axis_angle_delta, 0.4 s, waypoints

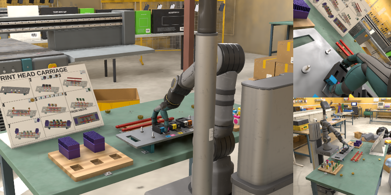R 413 -63 885, 1 0 -100, 100 1 1, 53, tips 13 6 104, 20 72 105, 5 72 105. Base. Camera -715 790 1390, 79 -55 -26, -57 -82 -1

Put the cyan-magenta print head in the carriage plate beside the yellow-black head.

position: -0.2 0.0 1.5; rotation: 0.04 -0.96 0.29 0.1; gripper: 7.5; thumb: 0.0 -1.1 0.0; index: 0.0 1.1 0.0; middle: 0.0 1.3 0.0
base: 0.0 0.0 0.0
